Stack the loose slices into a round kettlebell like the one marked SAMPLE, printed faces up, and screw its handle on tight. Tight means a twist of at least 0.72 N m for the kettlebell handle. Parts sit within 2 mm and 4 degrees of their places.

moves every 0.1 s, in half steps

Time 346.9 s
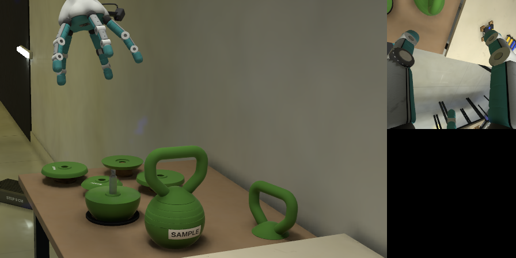C514 R450550579527589464480469407158t500410647i585472647m553573647r447573647l415472647e358432632

hold
B501497500
B505488500
R501500497 B509476500
B514464500
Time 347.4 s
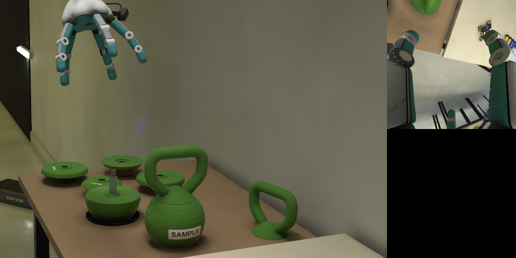C514 R454549574528589464480468407158t500410647i585472647m553573647r447573647l415472647e361432627

B517454500
B520446500
B522442500
B523440500
B523441500
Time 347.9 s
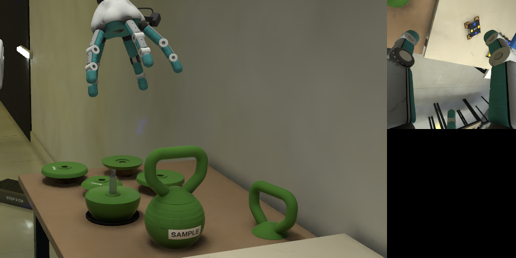C514 R473550547527589464480469407158t500410647i585472647m553573647r447573647l415472647e379432603

B521445500
B519451500
B515459500
B512469501
B507480500
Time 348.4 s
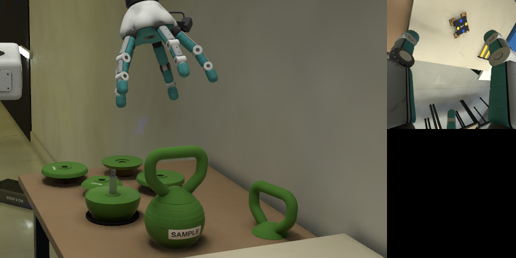C514 R488550528527589464480469407158t500410647i585472647m553573647r447573647l415472647e394432582

hold
hold
hold
hold
hold
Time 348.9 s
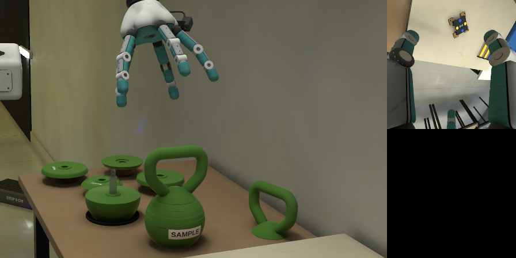C514 R487550528527589464480469407158t500410647i585472647m553573647r447573647l415472647e395432580

hold
hold
hold
hold
R497504499
R499518498e500518500
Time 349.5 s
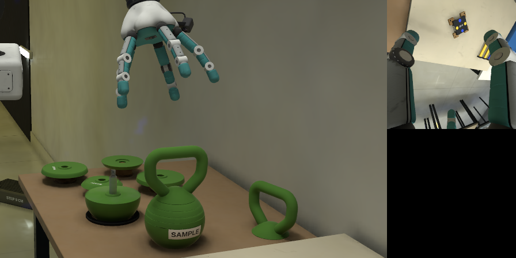C514 R488551527527589464480469407158t500410647i585472647m553573647r447573647l415472647e396432580

R500534500e500536500
R500546500e502544499
R500548500e505542498
R497546499e504542498
R497540499e500542500
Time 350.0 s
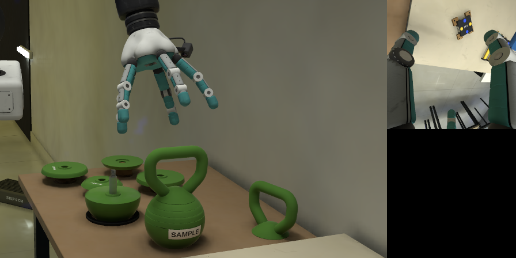C514 R488563527527589464480469407158t500410647i585472647m553573647r447573647l415472647e397443579

R497540499e498542501
R497538499e498542501
R500526500e493540503
R500510500
hold
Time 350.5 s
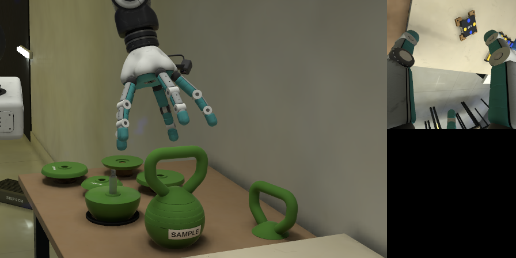C514 R488570527527589464480468407158t500410647i585472647m553573647r447573647l415472647e395453580

hold
hold
hold
R507498510502500499500
R521496526
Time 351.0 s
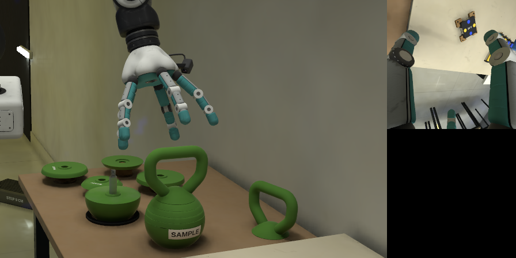C514 R489570529527589465480469407158t500410647i585472647m553573647r447573647l415472647e396452580

R538494549504498500500
R551494569509496500500
R561494589512494501500
R564494605512494501500
R562496617512496503500
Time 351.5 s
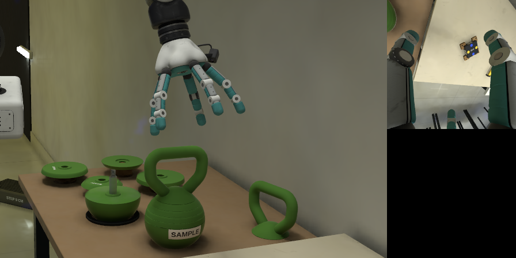C514 R504568552528592473484476404158t500410647i585472647m553573647r447573647l415472647e402453581

R556500622512496503500
R548504623512494503500
R540506625512494503500
R532508626512494503500
R523512626511494506500
